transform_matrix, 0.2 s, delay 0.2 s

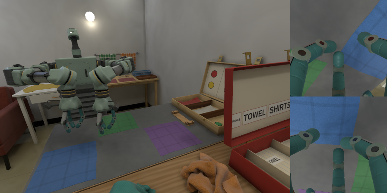R 576 8 139, 8 -4 -100, -90 42 -9, 27, tips 0 -40 147, 11 6 147, -11 6 147. L 645 155 140, 8 -4 -100, 90 -43 9, 26, tips 0 40 147, 10 -6 147, -10 -6 147. Base. Camera 1221 179 484, -90 27 -34, 30 95 -3
right matrix: -0.426 -0.901 0.083 0.576 -0.905 0.424 -0.037 0.008 -0.002 -0.091 -0.996 0.139; gripper: 0.027; thumb: 0.000 -0.040 0.147; index: 0.011 0.006 0.147; middle: -0.011 0.006 0.147
left matrix: 0.428 0.900 0.079 0.645 0.904 -0.427 -0.036 0.155 0.001 0.087 -0.996 0.140; gripper: 0.026; thumb: 0.000 0.040 0.147; index: 0.010 -0.006 0.147; middle: -0.010 -0.006 0.147
base: 0.000 0.000 0.000

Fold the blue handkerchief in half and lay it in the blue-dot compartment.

right matrix: -0.310 -0.949 0.061 0.594 -0.951 0.309 -0.022 -0.024 0.002 -0.065 -0.998 0.121; gripper: 0.026; index: 0.010 0.005 0.147; middle: -0.010 0.006 0.147
left matrix: 0.305 0.951 0.056 0.644 0.952 -0.305 -0.021 0.130 -0.003 0.060 -0.998 0.122; index: 0.010 -0.006 0.146
